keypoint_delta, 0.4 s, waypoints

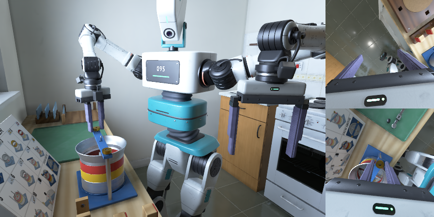R -278 280 784, 0 100 0, 68 0 73, 38. L 240 210 438, 0 100 0, -100 0 8, 128. Base. Camera 484, 0 24 97, 100 -1 0

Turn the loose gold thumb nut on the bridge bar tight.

R500500500547500485452500515 B500500500
